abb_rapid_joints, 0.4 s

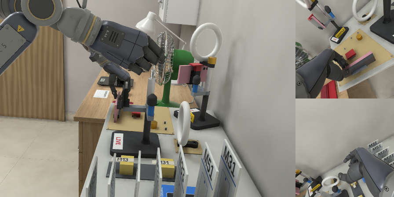R joints 21 53 -33 96 32 -71 76, 633 -70 326, 36 78 -50, 91 -42 0, 23, tips 15 20 125, 15 73 126, 7 44 74, -10 40 66, -21 39 59. L joints 81 77 -106 113 40 -58 59, 453 322 69, 0 0 -100, -98 -20 0, 2, tips 15 -37 124, 23 -54 126, 6 -54 125, -10 -40 61, -21 -40 55. Torso joints 585. Camera 734 -658 453, -15 92 -35, 98 20 9
T_ROB_R: MoveAbsJ [21.0,52.9,-32.6,96.2,32.5,-71.1,75.8], vmax, fine, tool0;
T_ROB_R: g_MoveTo 23.5;
T_ROB_R: Set_thumb [14.7,20.0,124.7];
T_ROB_R: Set_index [14.7,73.2,125.7];
T_ROB_R: Set_middle [6.6,43.7,74.1];
T_ROB_R: Set_ring [-9.8,40.2,65.8];
T_ROB_R: Set_little [-21.5,39.1,59.4];
T_ROB_L: MoveAbsJ [81.3,76.6,-106.4,113.3,39.7,-57.6,58.6], vmax, fine, tool0;
T_ROB_L: g_MoveTo 2.3;
T_ROB_L: Set_thumb [15.1,-36.6,123.9];
T_ROB_L: Set_index [22.6,-53.8,125.6];
T_ROB_L: Set_middle [6.4,-54.0,124.9];
T_ROB_L: Set_ring [-9.6,-40.1,60.8];
T_ROB_L: Set_little [-20.5,-39.6,55.1];
Set_torso [585.5];

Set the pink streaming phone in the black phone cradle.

T_ROB_R: MoveAbsJ [21.0,52.9,-32.6,96.3,32.5,-71.2,75.8], vmax, fine, tool0;
T_ROB_R: Set_thumb [14.5,20.1,124.7];
T_ROB_R: Set_index [14.6,72.9,125.7];
T_ROB_R: Set_middle [6.5,43.8,74.3];
T_ROB_R: Set_ring [-9.9,40.6,65.8];
T_ROB_R: Set_little [-21.4,39.3,59.9];
T_ROB_L: MoveAbsJ [81.3,78.0,-104.8,114.4,41.7,-58.7,58.2], vmax, fine, tool0;
T_ROB_L: g_MoveTo 0.0;
T_ROB_L: Set_thumb [20.3,-72.6,104.3];
T_ROB_L: Set_index [19.2,-33.9,116.3];
T_ROB_L: Set_middle [4.5,-37.5,114.7];
T_ROB_L: Set_ring [-9.6,-41.1,57.4];
T_ROB_L: Set_little [-20.6,-39.6,52.7];
